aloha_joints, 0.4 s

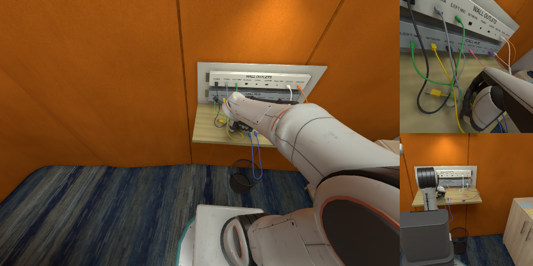R joints -9 -10 129 -54 48 75, 542 -2 877, 10 10 -99, 66 -75 -1, 0, tips 25 57 154, 27 75 157, 9 63 90, -14 59 80, -31 59 72. Torso joints 353. Base. Camera 19 162 1418, 67 4 -74, 7 -100 0
[-0.159, -0.170, 2.246, -0.944, 0.844, 1.308, 0.00, 0.025, 0.057, 0.154, 0.027, 0.075, 0.157, 0.009, 0.063, 0.090, -0.014, 0.059, 0.080, -0.031, 0.059, 0.072, 0.353, 0.000, 0.000, 0.000]

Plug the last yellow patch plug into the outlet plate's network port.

[-0.156, -0.189, 2.240, -0.930, 0.864, 1.276, 0.00, 0.025, 0.060, 0.152, 0.027, 0.071, 0.155, 0.009, 0.064, 0.089, -0.015, 0.062, 0.079, -0.030, 0.059, 0.072, 0.353, 0.000, 0.000, 0.000]
